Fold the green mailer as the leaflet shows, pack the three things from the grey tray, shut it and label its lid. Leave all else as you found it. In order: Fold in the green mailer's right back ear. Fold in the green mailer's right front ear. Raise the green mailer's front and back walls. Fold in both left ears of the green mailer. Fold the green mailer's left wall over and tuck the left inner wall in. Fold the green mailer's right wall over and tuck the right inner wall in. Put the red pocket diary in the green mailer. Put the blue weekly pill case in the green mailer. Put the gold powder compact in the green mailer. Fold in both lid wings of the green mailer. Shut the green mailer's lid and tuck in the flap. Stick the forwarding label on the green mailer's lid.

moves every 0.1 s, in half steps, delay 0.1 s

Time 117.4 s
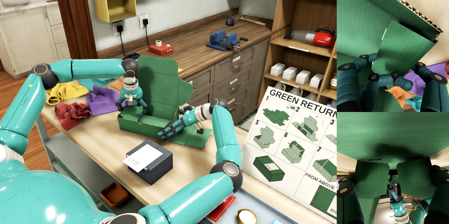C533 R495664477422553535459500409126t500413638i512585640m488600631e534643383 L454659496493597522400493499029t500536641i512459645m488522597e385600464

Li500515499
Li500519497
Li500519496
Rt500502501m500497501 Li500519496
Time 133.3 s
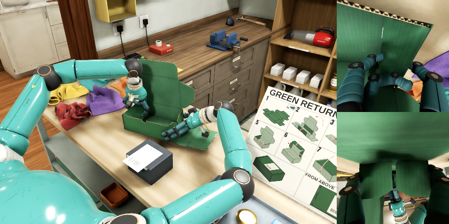C533 R500663472427556540452500412126t500425645i512579644m488580641e539642375 L461660496499597524405491531018t500532642i512472648m488522597e388602464

Rt500512504i500481506m500494502
R498502502t500506502i500490504m500497501 L500502498500496500500i500502499
R498506502498500496500t500499500i500498501m500506498 L496502498500486500500i500502500
R498508504498500494500t500505502i500495502m500503499 L494500496500478500500i500503500
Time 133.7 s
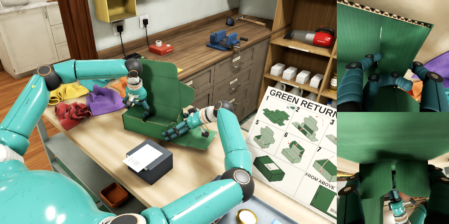C533 R500663472427556540452500412126t500424644i512579644m488579642e539642375 L460660496498597524405491530019t500532642i512469648m488522597e388602464

R500510504496498494500t500510504i500491504m500498502 L492500498500474498500i500504500
R500508504496500494500i500490504m500493503 L490500498500472498500i500505500
R498504504500500498500i500489505m500492504 L488502498500472500500
R498500502t500507503 L492500498500478502500
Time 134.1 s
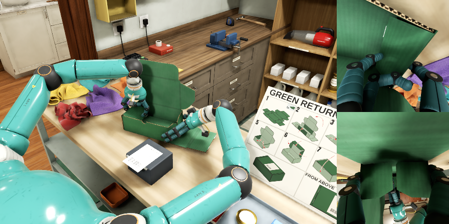C533 R500665473429560537453500412126t500426645i512580643m488582641e538641377 L459660496495597523401492512017t500530642i512472648m488522597e389601464

R498500502t500510504i500487505m500493504 L496500500500488500500
R498498502500502502500t500511504i500487505 L498500500500496500500
Rt500510504i500488505m500494503
Rt500508503i500490504m500495502
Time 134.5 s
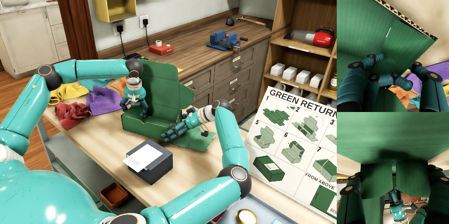C533 R499665473428559538453500412126t500425645i512580644m488582641e538642378 L457660496492597522400492502015t500530642i512473649m488522597e389601464

Rt500507503i500491504m500496502
Rt500505502i500492503m500497501
Rt500504501 Lt500502499i500503497
Rm500497501 Lt500495498i500502497
Rt500505502m500497502 Lt500495498i500502497
Rt500508504i500490504m500495503 Lt500496498i500503497
